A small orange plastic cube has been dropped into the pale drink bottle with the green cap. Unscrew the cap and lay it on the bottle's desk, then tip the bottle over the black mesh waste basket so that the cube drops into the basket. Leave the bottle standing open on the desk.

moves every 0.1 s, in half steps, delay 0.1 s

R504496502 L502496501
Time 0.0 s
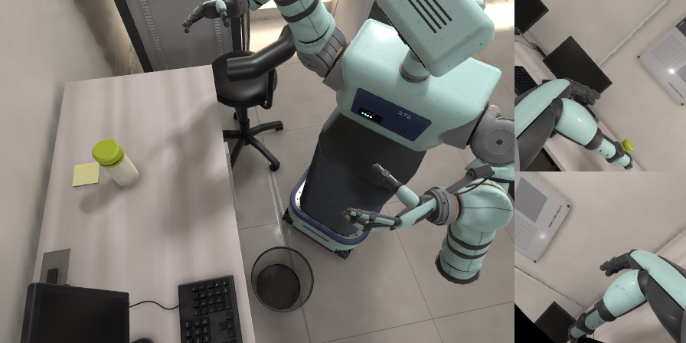C561 R465612415489491401401513510081t513490603i518589604m503590605e499563407 L542613307418496557557492582080t513510603i518411604m503411605e618682291

hold
R502500505503502499500 L504498502
R499504511507504499500
R500508515514506498500
R499510522520508496500
R498512528525510494500
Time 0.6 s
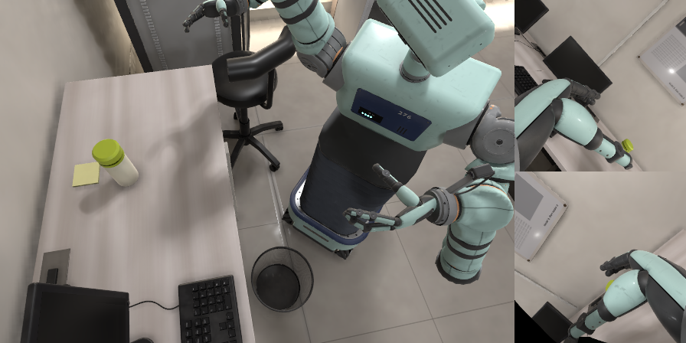C561 R464613417486497401402513514081t513490603i518589604m503590605e498565405 L542613307418496557557491582080t513510603i518411604m503411605e618682291

R500514533530514492500
R501516540535516492500e470528469
R502514547542518491500e469534468
R505510555548520487500e462542463
R508506559553522485500e458552463
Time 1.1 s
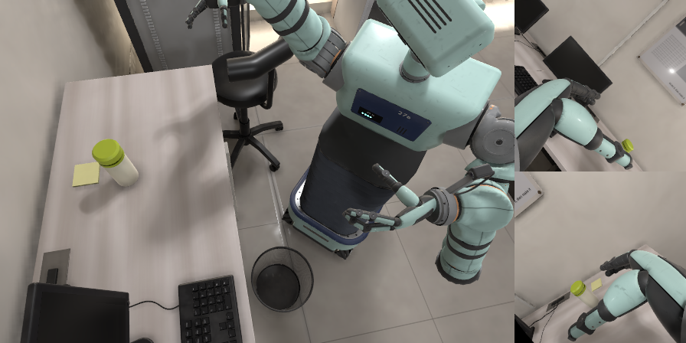C561 R463619427474529408406514531081t513490603i518589604m503590605e490572399 L542613307418496557557491582080t513510603i518411604m503411605e618681291

R513498563559524483500e455560464
R519488568564526481500e452568465
R524474568571526480500e452576471
R528460564576528478500e452584471
R531442556579532477500e454590476
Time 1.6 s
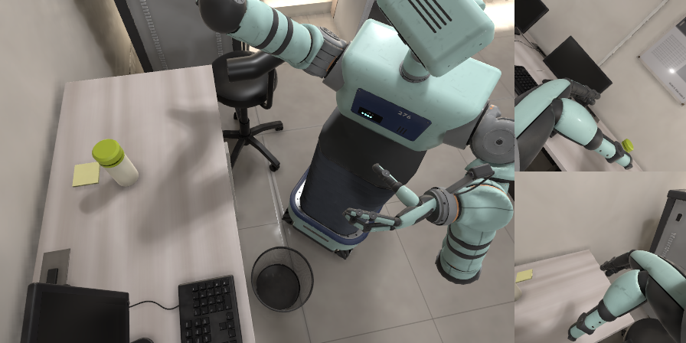C561 R466620444466574442417504555081t513490603i518589604m503590605e478587391 L542613307418496557557491582080t513510603i518411604m503411605e618681291

R533424544584534475500e455598488
R532408526591534474500e457606493
R528396502596534474500e462610500
R522386471600536474500e466618513
R511382437606536476500e470622528
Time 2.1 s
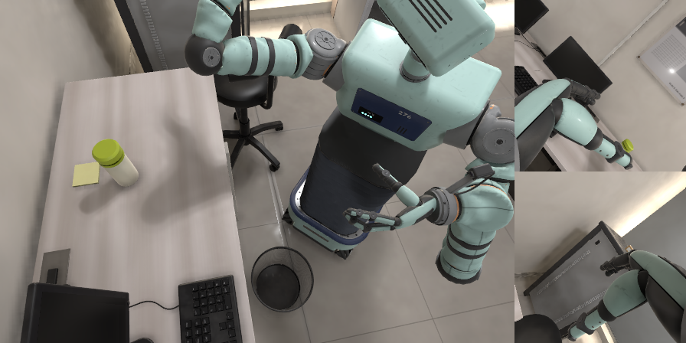C561 R475598458484593534435464567081t513490603i518589604m503590605e466613388 L542613307418496557557491582080t513510603i518411604m503411605e618681291

R497388402608534475500e476618542
R479406365613532475500e485618551
R461436332616528477500e493616563
R446474308620528474500e502608578
R437512306622544466500e507592594
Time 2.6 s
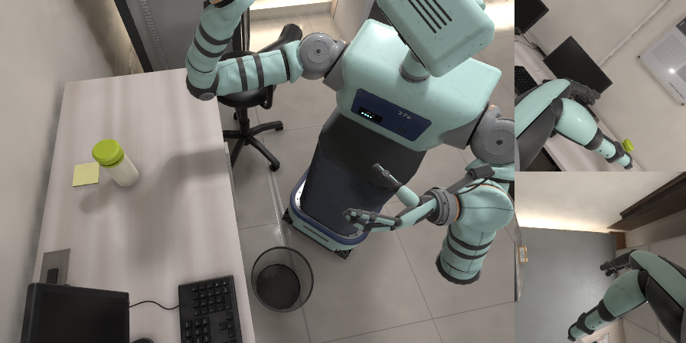C561 R473569428520514597438425524081t513490603i518589604m503590605e461644400 L542613307418496557557491582080t513510603i518411604m503411605e618681291

R439534322623586462500e511564615
R433552330626636470500e512528631
R407586329633668489500e517494635
R376628330639668509500e518472618
R375632350629632517500e511456576
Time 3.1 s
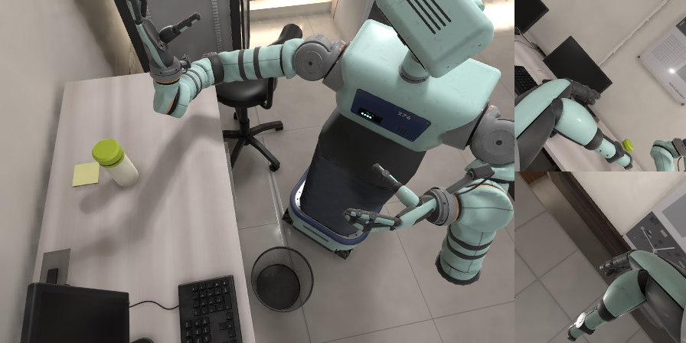C561 R454579374565424497425435510081t513490603i518589604m503590605e464657432 L542613307418496557557491582080t513510603i518411604m503411605e618681291

R407598376607586512500e502456534
R440564395587556503500e496460509
R457552412576542498500e494464499
R459552431572538496500e494464495
R458556452570536497500e495466496
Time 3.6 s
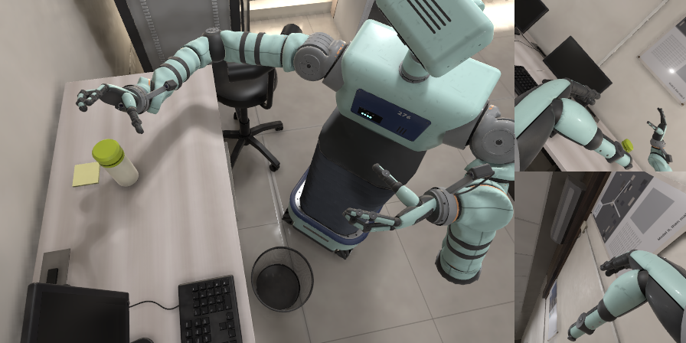C561 R429608337529486405437422493081t513490603i518589604m503590605e464647442 L542613307418496557557491582080t513510603i518411604m503411605e618682290

R460560473569536499500
R461558489566534500500
R463556503563532498500e496466494
R468552516560532499500e498478495
R471548529557528500500e498478495
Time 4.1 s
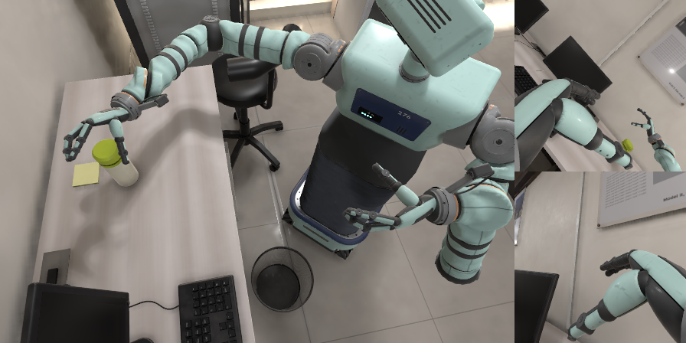C561 R416628330499545411429437469081t513490603i518589604m503590605e463637442 L542613307418496557557492582080t513510603i518411604m503411605e618682291

R473540538555526501500e497476492
R478534543550526501500e500478496
R483526547546524501500e501482498
R487520551543520502500e498486495
R488518550539518501500e499492493
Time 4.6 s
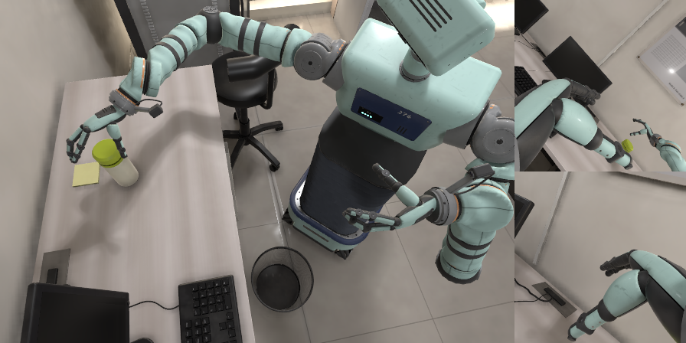C561 R408640339482579442421453461081t513490603i518589604m503590605e464631442 L542613307418496557557492582080t513510603i518411604m503411605e618681291

R488512545535516501500e497492492
R493504543530514503500e498494495
R499504539525512503500
R499500535522510501500
R499500526518508499500
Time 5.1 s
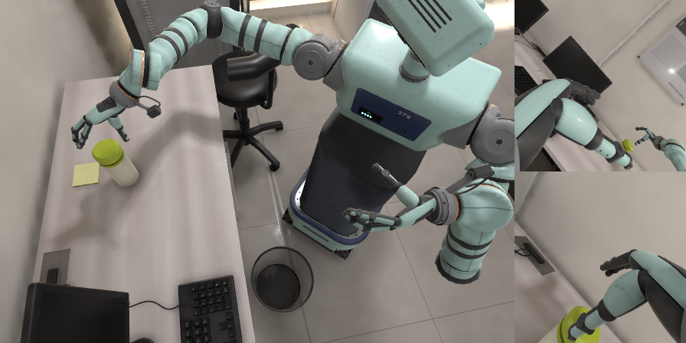C561 R404645354473593476416465459081t513490603i518589604m503590605e464627442 L542613307418496557557492582080t513510603i518411604m503411605e618681291

R501498518513506501500
R501498512506504501500
hold
R503494503
R504494502502500501500
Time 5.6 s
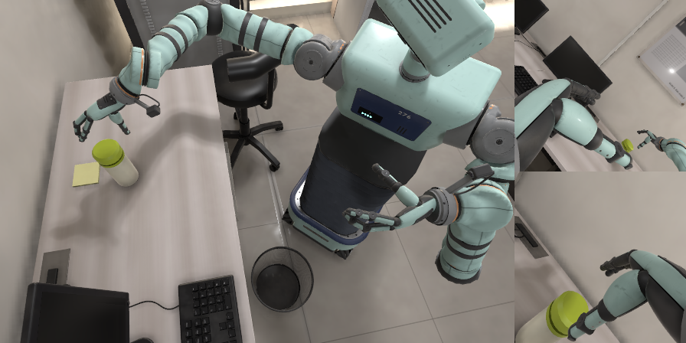C561 R403646359472595487414469460081t513490603i518589604m503590605e464625442 L542613307418496557557491582080t513510603i518411604m503411605e618681291

R504496502
hold
R497502503502500496500
R490510502505500489500
R479524503510502478500
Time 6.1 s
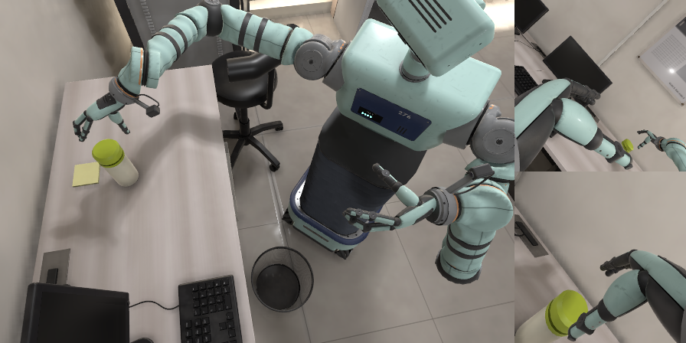C561 R403647359473596488413471460081t513490603i518589604m503590605e464626442 L542613307418496557557492582080t513510603i518411604m503411605e618681291

R467538505514502469500
R471546502513500471500
R478548501511500476500
R488546503507500485500
R498544504
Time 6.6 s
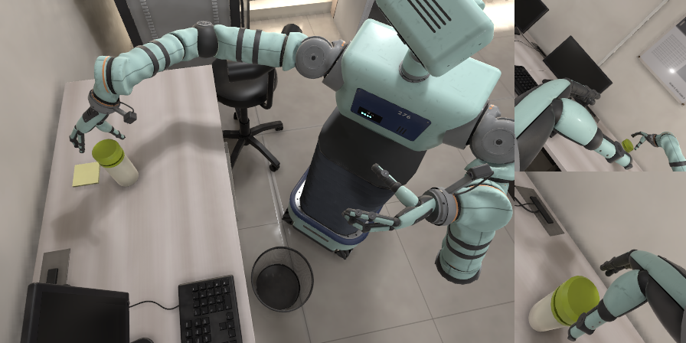C561 R396658360498600499409498458081t513490603i518589604m503590605e460634429 L541613307418496557557491582080t513510603i518411604m503411605e618681291

R503536503
R504528502
R503516499
hold
hold
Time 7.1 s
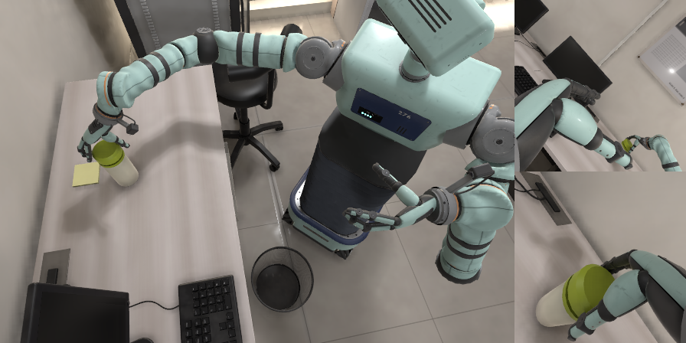C561 R395668360500600500409500458081t513490603i518589604m503590605e460638429 L542613307418496557557492582080t513510603i518411604m503411605e618681291

hold
R504496502
Rt500501500i500499500m500499500
Rt500505501i500495501m500495500
Rt500504501i500500501
Rt500508501m500495500
Rm500495500
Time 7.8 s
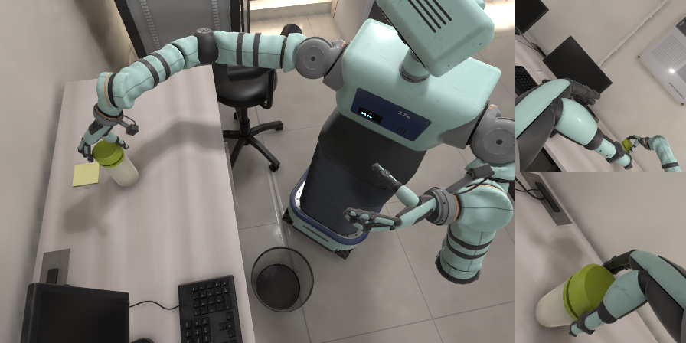C561 R395668360500600500409500458080t513493604i518587605m504585605e460638429 L542613307418496557557491582080t513510603i518411604m503411605e618681291

Rt500506500m500495500
Rt500504500i500501500m500495500
Rt500504500m500495500
Rt500507501i500490502m500497500
Rt500520500i499481503m500493500
Rt501533497i499475503m500489500
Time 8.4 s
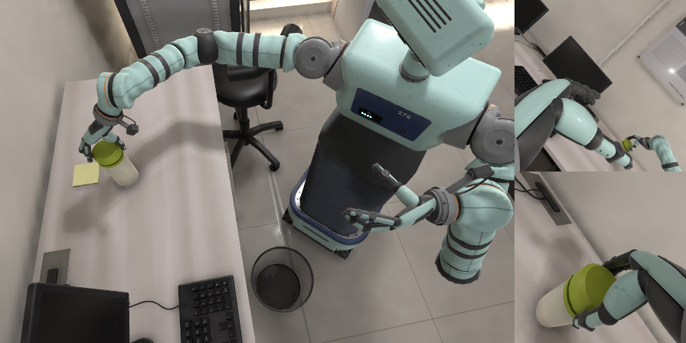C561 R395668360500600500409500458070t513500605i518585605m503580605e460638429 L542613307418496557557491582080t513510603i518411604m503411605e618681291

Rt502536495m500488499
Rt502536495i500481501m500487499
hold
Rt502535495
Ri499482501
hold
R504494502
R506492501
R506492501
R505492503
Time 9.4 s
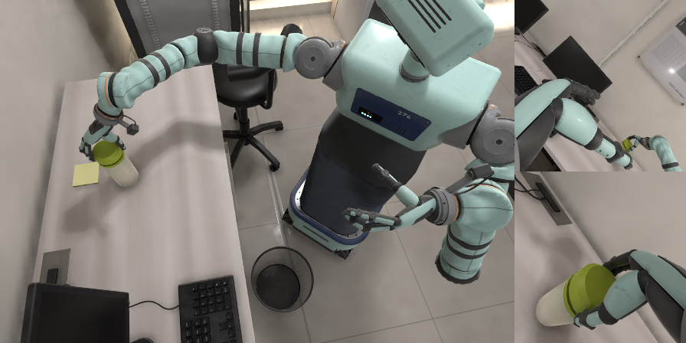C561 R396668360500600500409500458065t513502605i518580606m503579605e460638429 L542613307418496557557491582080t513510603i518411604m503411605e618681291

hold
hold
R504490502
R504482502
R507472503499500502500
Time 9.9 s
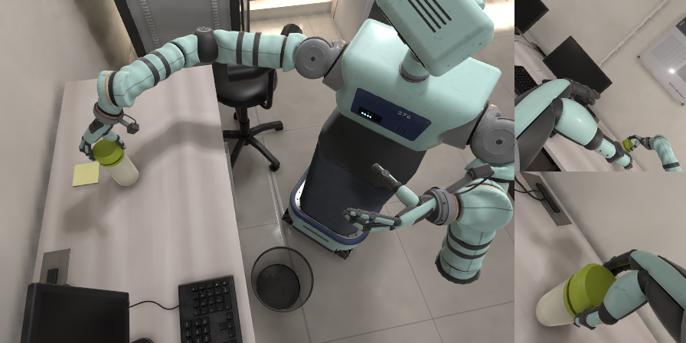C561 R396667360500600500409500458065t513502605i518580606m503579605e460638430 L542613307418496557557491582080t513510603i518411604m503411605e618681291

R513464506498500504500
R522458510496500509500 L504496502
R531456514493500515500
R538460518491500520500
R542464519490500522500
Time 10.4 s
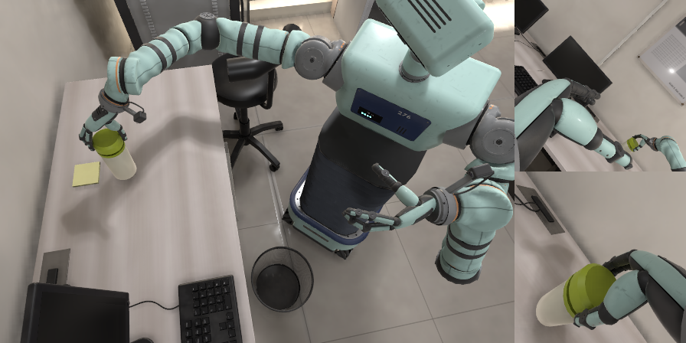C561 R401658362491599496409490459065t513502605i518580606m503579605e462632436 L541613307418496557557492582080t513510603i518411604m503411605e618681291

R538472518491500520500
R534480513492500516500
R521488507
hold
R503496503
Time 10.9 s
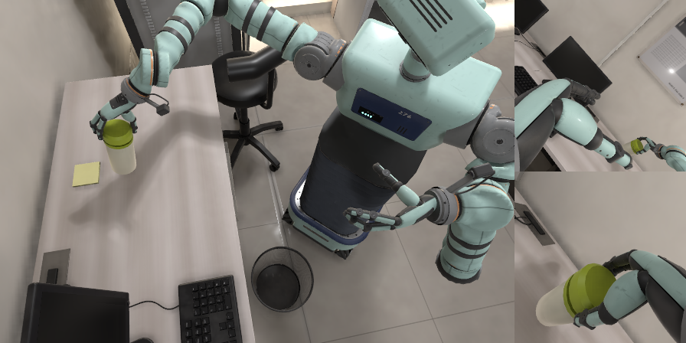C561 R407652365476597490412474460065t513502605i518580606m503579605e469615447 L542613307418496557557492582080t513510603i518411604m503411605e618681291

hold
hold
hold
R505492504499500502500 L504494502e506496496
R505480504e497508503 L505482503e527474488
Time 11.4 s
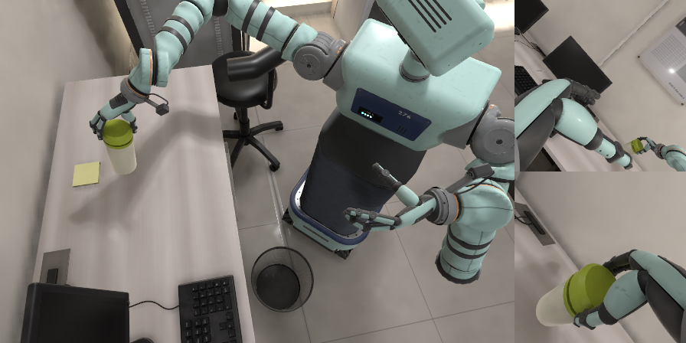C561 R407652365477597490412474460065t513502605i518580606m503579605e469614447 L542613307418496557557491582080t513510603i518411604m503411605e618681291

R506466507e491514505 L506468505499500502500e543452487
R507452508497500501500e489514506 L506456505e549438494
R506446507e490508502 L506448505e546430497
R505444504e491500496 L505444503e540426499
R504452502e493494492 L503454499498500499500e532438506
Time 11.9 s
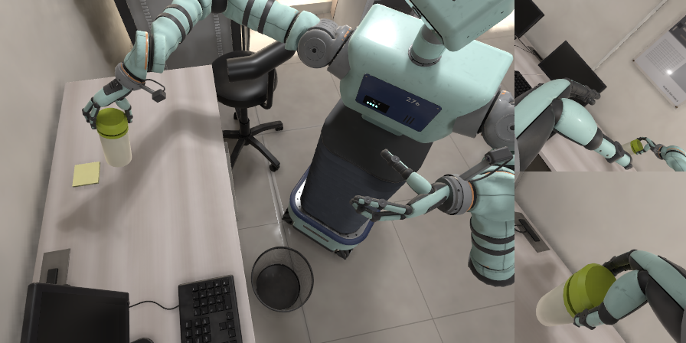C561 R408643366476596488412473460065t513502605i518580606m503579605e469613449 L542603308418495557557492582080t513510603i518411604m503411605e628667288

R503454499i499483501m501487499e495490491 L502458496e526444510
R502454501e497486492 L503456499e524446509
R502458501e499482493 L504458500e524448511
R504458502e500478491 L504460500e521450512
R504458502e500478491 L503460499e519450511
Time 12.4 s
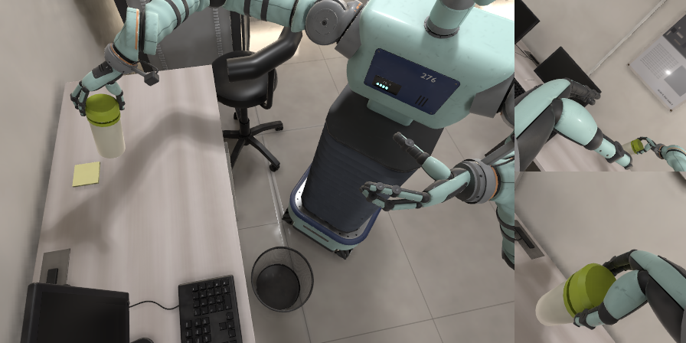C561 R408631366476596488412474460065t513502605i518580606m503579605e468608448 L542591308418496557557493582080t513510603i518411604m503411605e636650290

R503458499e501476489 L503458499e518448508
R503460499e501476489 L503460499502500501500e518450508
R503460499e502476492 L503464499e517452510
R502460501e502474490 L503462499e516448508
R504462502502500501500e502476490 L503464499e517446506
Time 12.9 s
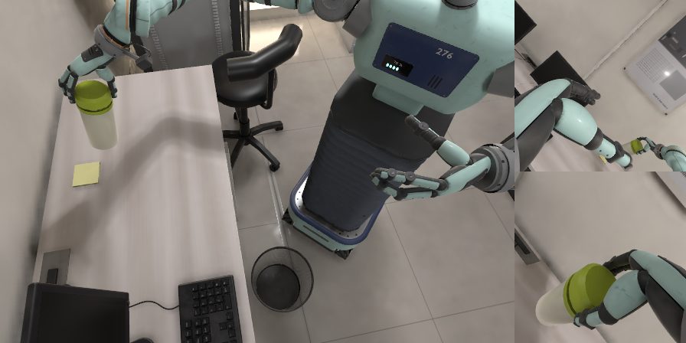C561 R407619365476596488412474460065t513502605i518580606m503579605e469601447 L542580307418495557557493582080t513510603i518411604m503411605e641635292

R504470500e502478490 L503470499e518454508
R503482499e502484492 L501482498501500498500e516464509
Re501498494 Le510482502
hold
R501496498 L503498499
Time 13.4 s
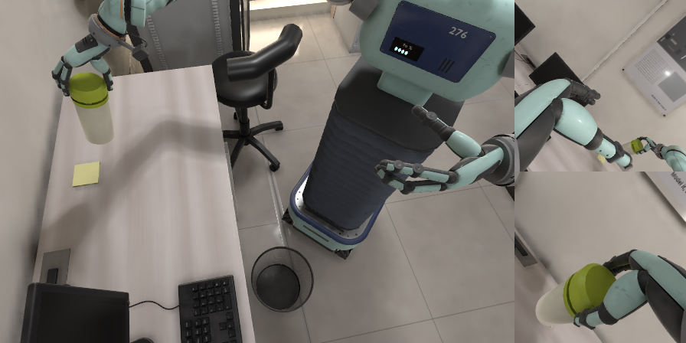C561 R408615365476597489412474460065t513502605i518580606m503579605e469595445 L542575307418496557557491582080t513510603i518411604m503411605e646625294

hold
hold
hold
L505494503
Re499532484
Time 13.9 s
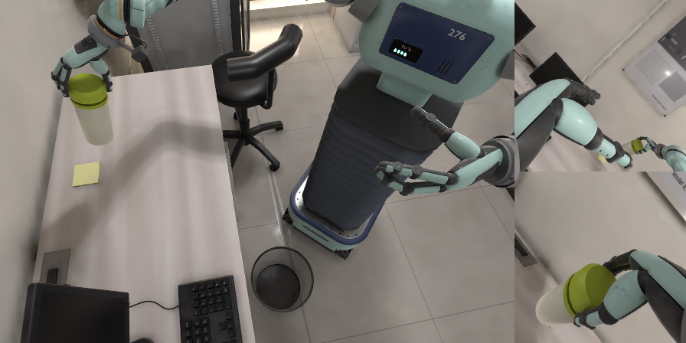C561 R407615365476597489412474460065t513502605i518580606m503579605e469596445 L541575307418496557557492582080t513510603i518411604m503411605e646625294

R504494500e501566470
Re504574462
R502494501e508570455
Re511568448
R504494502e515564439
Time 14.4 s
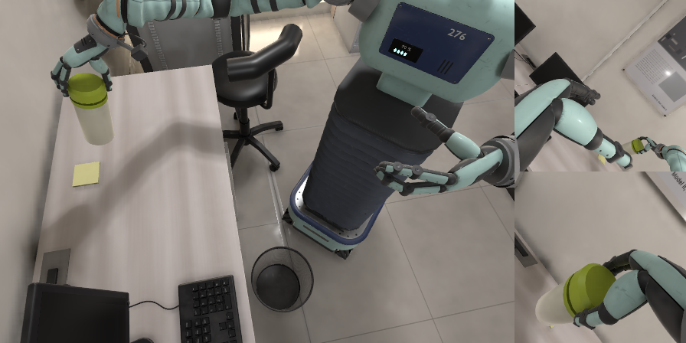C561 R407615365477597489412474460065t513502605i518580606m503579605e470611438 L541575307418496557557491582080t513510603i518411604m503411605e646625294

R508496502e517554444 L504500502
R519500498e512532468 L504512502499500502500
R532506493500502500500t501535495i499484501 L503528503497500503500
R552512489498504499500 L500550504494502504500
R569518483497504501500 L497570505493504506500
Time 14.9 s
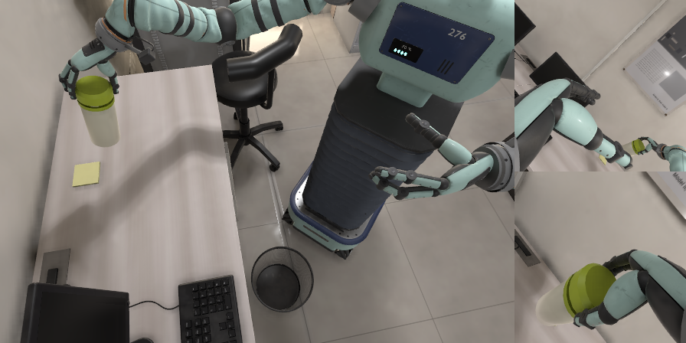C561 R412616364477597489412474461065t513502605i518580605m503579605e474623429 L541580307418496557558494582080t513510603i518411604m503411605e646628295

R584524479496504500500 L497588505490504507500
R595528476496504498500 L496596505490504507500
R599530475496504498500 L496600505490504507500
R599530475495504497500 L496600505490504507500
R599530475495504497500 L495600506489504506500
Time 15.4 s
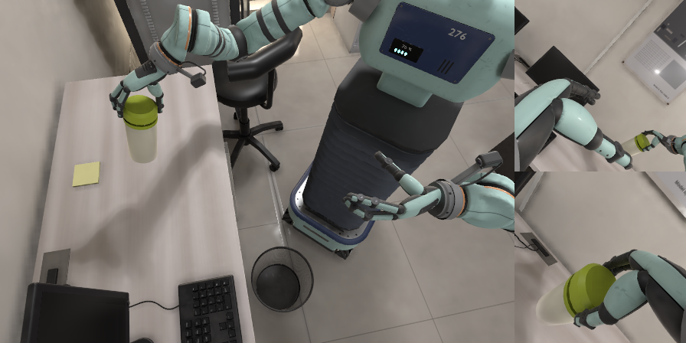C561 R436625358476596486410472466065t513502605i518581605m503579605e481635428 L539607308421496561561504579080t513510603i518411604m503411605e653642306

R598530475496504498500 L495600506489504504500
R598532475497504497500 L495600506491504505500
R598532475497504497500e549544465 L494600504490504507500e500432447
R598530475496504498500 L496600500489504506500
R598530475496504498500 L496598505489504506500
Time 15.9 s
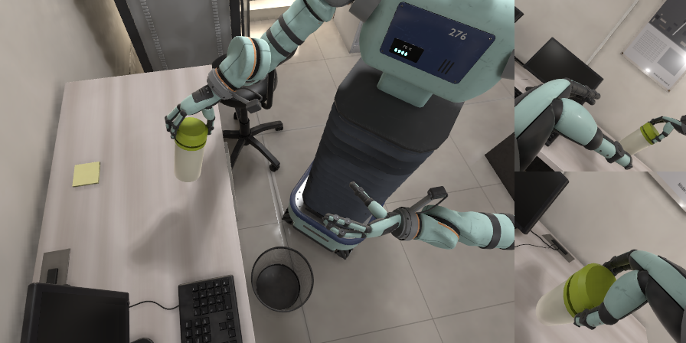C561 R462634351476596483409472471065t513502605i518581605m503579605e493649420 L537636310423497564563516576080t513510603i518411604m503411605e658635301

R599532475495504497500 L497598507489504506500
R599532475495504497500 L496598509489506504500
R599530477496504498500 L494598508491506505500
R596532478496504498500 L492598507491504505500
R595532476496504498500 L492594507489502504500
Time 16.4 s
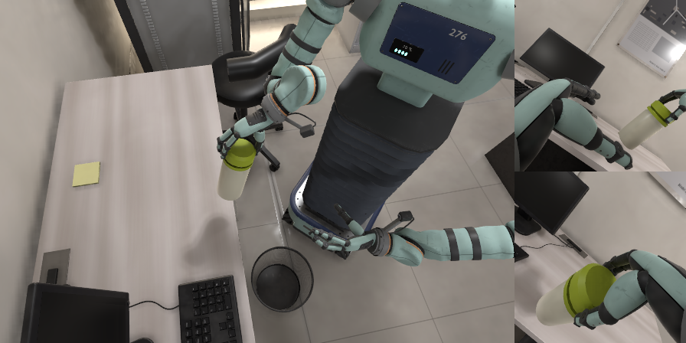C561 R489644343476595480407472476065t513502605i518581605m503579605e512660411 L536664311426499568565527571080t513510603i518411604m503411605e647637301

R595532476496504498500e558516485 L493586506491502505500
R596532478495504497500e554512488 L496570505492502503500
R594530477495504497500e556510488 L496550505493502501500
R591528478496502498500e556508488 L498522504
R584526481496502498500e551504490 L499502502
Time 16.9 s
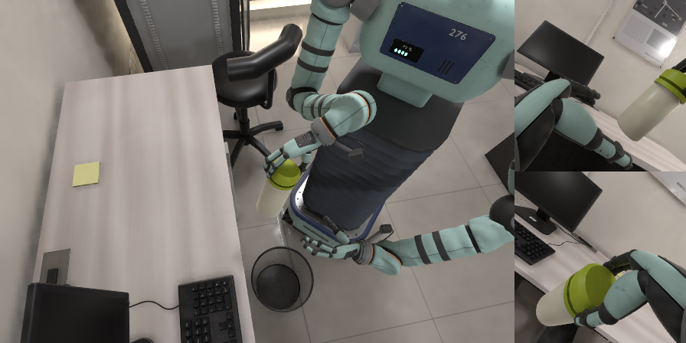C561 R513652337476594477406471481065t513502605i518581605m503579605e529664407 L534683312428501570566534567080t513510603i518411604m503411605e634646309

R568522485496502498500e535502490
R549514489497502497500e518498490
R521506497e505498494
hold
hold
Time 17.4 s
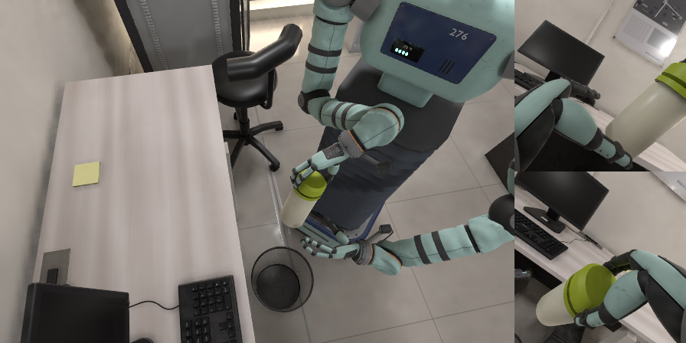C561 R529658332477594475405472484065t513502605i518581605m503579605e538665405 L534684312428501570566534567080t513510603i518411604m503411605e633646309

hold
hold
Rt502535495i499485501m501486500
R498498504 L501496503
R497498503 L501494503
hold
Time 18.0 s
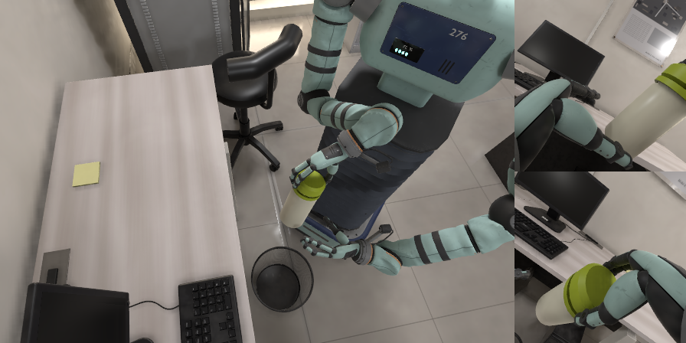C561 R528658333477594475405473483065t513503605i518581605m503580606e537665405 L534684312428501570566534567080t513510603i518411604m503411605e633646309

hold
R501496503 L492498512
L481498522
L465500537
L451502548
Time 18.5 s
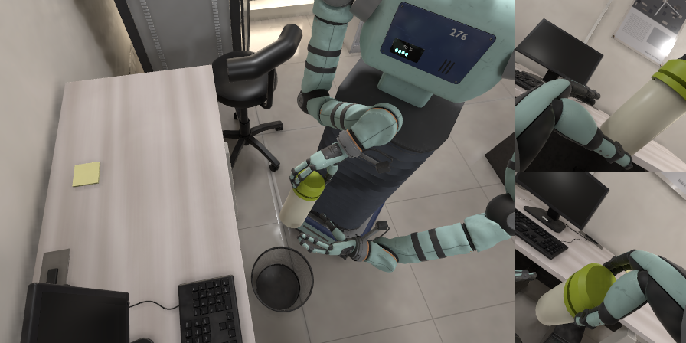C561 R528658332477594475405473483065t513503605i518581605m503580606e537665405 L531684315428501570566534567080t513510603i518411604m503411605e632647310

L451500550500500500500
L455498545
L466500535
L475498526
L487496514
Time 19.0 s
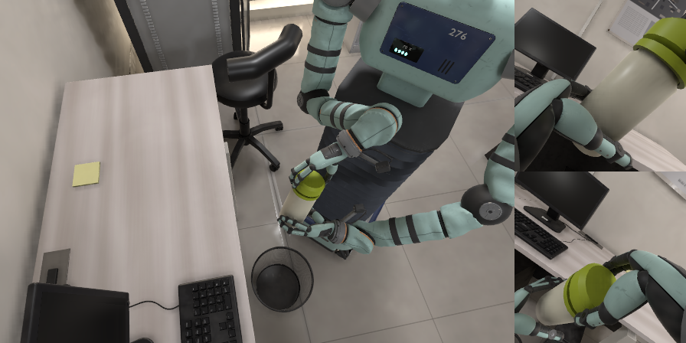C561 R528658333477594475405473483065t513503605i518581605m503580606e537665405 L520685327428501570566534567080t513510603i518411604m503411605e623651317

L497496505
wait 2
Lt500498501m500503500
Lt500495501m500505500
Lm500505500
Lt500494501m500505500
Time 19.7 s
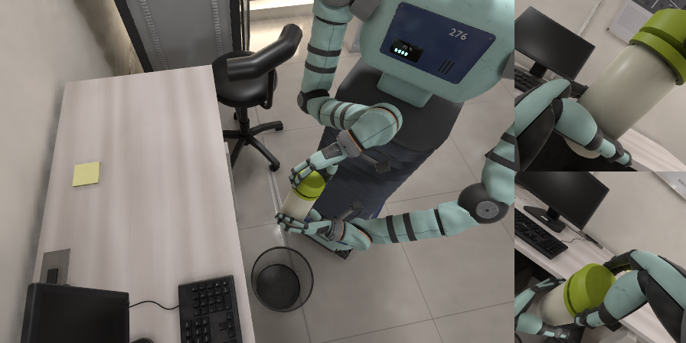C561 R528658333477594475405473483065t513503605i518581605m503580606e537665405 L519685327428501570566534567080t513507604i518411604m503414605e622651318

Lt500494500m500505500
Lm500505500
Lt500496500m500505500
Lt500496500m500505500
Lt500495500m500505500
Lt500495500m500505500
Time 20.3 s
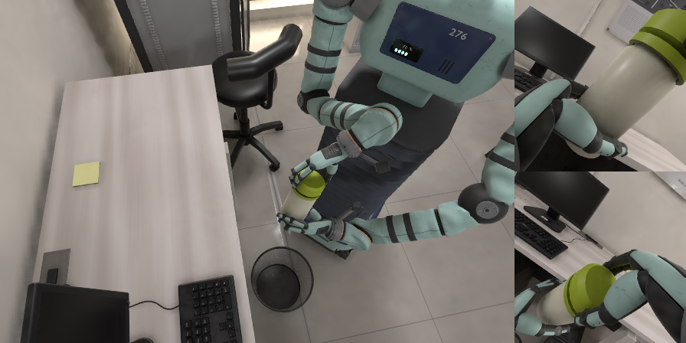C561 R528658333477594475405473483065t513503605i518581605m503580606e537665405 L519685327428501570566534567069t513498605i518411604m504423605e622651318

Lt500495500m500505500
Lt500498500m500505500
Li500501500m500501500
Lt500487500i500509503m500503500
Lt501474497i499517504m500508499
Rt503535494i499485501 Lt502467493i499522503m500512498
Li499520503
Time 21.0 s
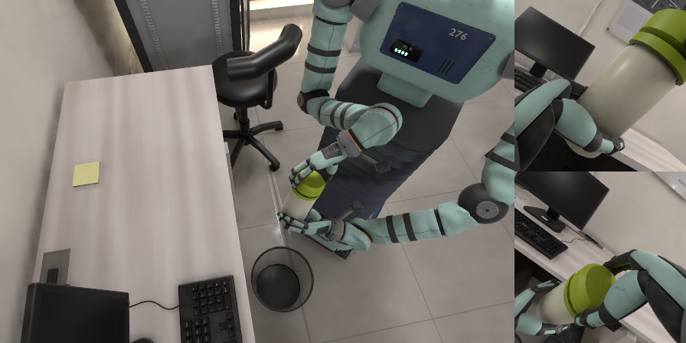C561 R528658333477594475405473483065t512503605i518581605m503580606e537665405 L519685327428501570566534567059t513493605i518414605m504427605e622651318

Lt502467493
L501498503500500500500i500516502m500508498
R499496502499500502500
hold
R501496503499498502500
R501496503502486505500
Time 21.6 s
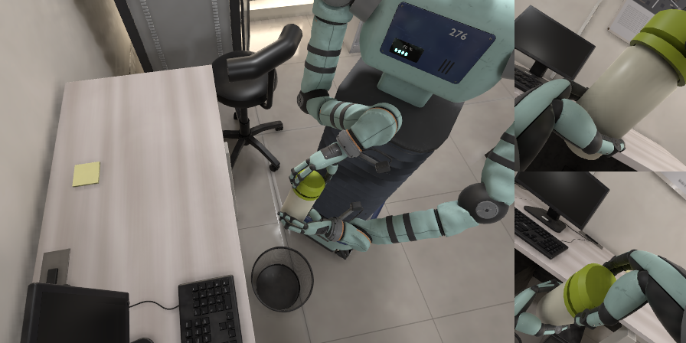C561 R528658333477594475405473483065t513503605i518581605m503579606e537665405 L518685327429501570566534567058t513495604i517417606m503430605e622651318

R501496503507468510500
R500496500514440517500
R499494502520414524500t496535495e334452516
R501494503522400528500t490535495m502489499
R500496504524398529500t487535494m503489499e309372509
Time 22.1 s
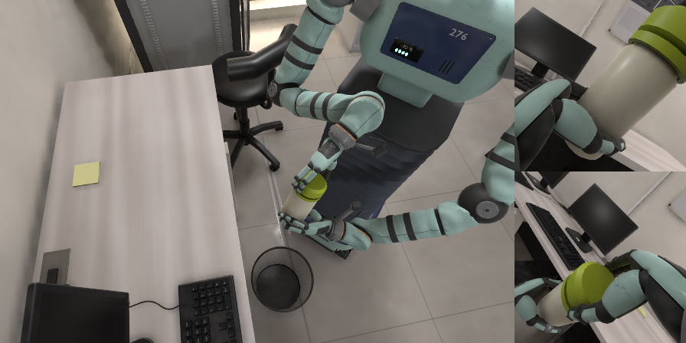C561 R528658333476594474431465436064t522503605i515580605m501577606e515660409 L519685327428500569565534568058t514494604i517417606m504430605e622651318

R500496504524398529500
R500494504525400527500
R501494503525400527500t499535495i500486501m501486499
R499494502525400527500
R499494502525400527500 Lt502466494i500514502
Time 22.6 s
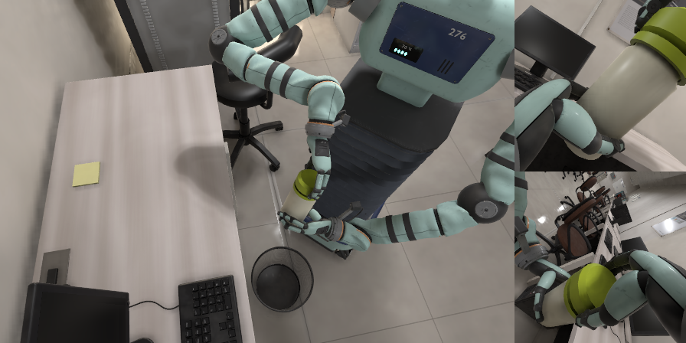C561 R528659333475594475521480404065t511503605i518581605m503579606e476624412 L518685328428501570566534567058t513494604i517417606m503430605e622651318

R499494502525400527500t501535495 L502496501
R500494500526400525500
R499492497526402525500
R499492497523404526500
R501492498525404527500
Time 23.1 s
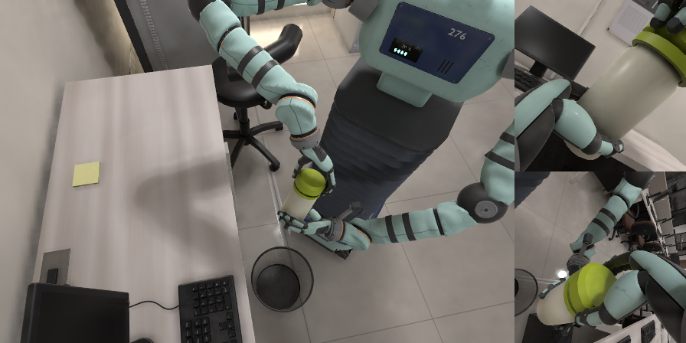C561 R527658333476593473591513461065t513504605i518581605m503580606e471592406 L518685328428500570566534567058t512494604i518417606m503430605e622651318

R501492498527402528500
R503494497525402527500
R503494497525402527500
R505494498526400530500
R505494498524402529500
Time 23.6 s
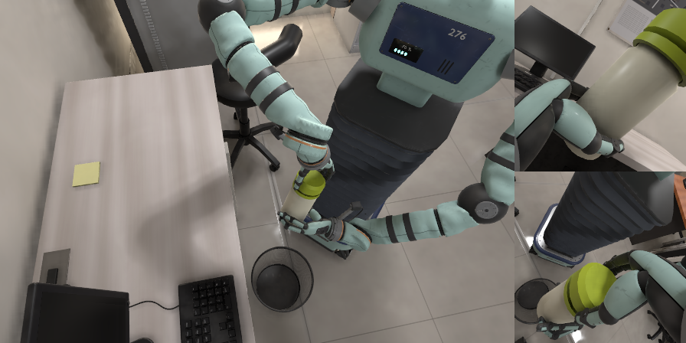C561 R527658333478594473578533553065t513504605i518582605m503580606e479586388 L518685327428501570566534567058t512494604i518417606m503430605e622651318

R504494500524402529500 Lt504466494m500507499
R504494500523402531500
R504496500523402531500
R504496502523402531500
R504496502524402529500
